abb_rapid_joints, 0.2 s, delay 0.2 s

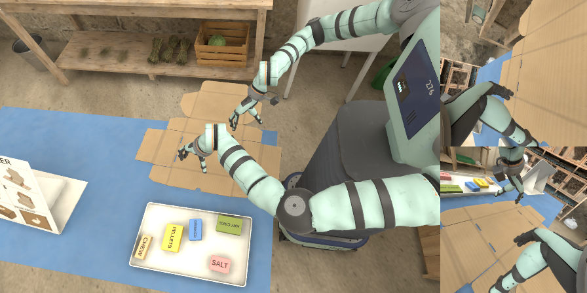R joints 43 39 -49 106 65 -78 76, 462 -71 886, -20 24 -95, 96 26 -13, 81, tips 13 -10 103, 18 89 104, 3 90 105. L joints 69 26 -69 62 60 -68 41, 628 100 876, 8 36 -93, -86 49 12, 81, tips 13 10 103, 18 -89 104, 3 -90 105. Torso joints 299. Base. Camera 440 425 1616, 13 -47 -87, -99 -14 -7
T_ROB_R: MoveAbsJ [42.8,39.4,-49.5,105.7,64.9,-78.4,75.6], vmax, fine, tool0;
T_ROB_R: g_MoveTo 80.6;
T_ROB_R: Set_thumb [12.6,-10.4,103.3];
T_ROB_R: Set_index [17.8,89.0,104.3];
T_ROB_R: Set_middle [3.4,89.6,105.3];
T_ROB_L: MoveAbsJ [68.9,26.2,-69.1,62.5,59.7,-67.8,40.9], vmax, fine, tool0;
T_ROB_L: g_MoveTo 80.6;
T_ROB_L: Set_thumb [12.8,10.3,103.3];
T_ROB_L: Set_index [17.8,-89.0,104.3];
T_ROB_L: Set_middle [3.4,-89.5,105.3];
Set_torso [299.4];
Set_base [0.0,0.0,0.0];

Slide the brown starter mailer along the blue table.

T_ROB_R: MoveAbsJ [40.3,34.0,-51.7,98.2,59.2,-70.5,69.8], vmax, fine, tool0;
T_ROB_R: Set_thumb [12.6,-10.3,103.3];
T_ROB_L: MoveAbsJ [67.8,20.7,-70.5,50.9,56.4,-58.5,32.6], vmax, fine, tool0;
Set_base [0.1,-0.2,0.0];
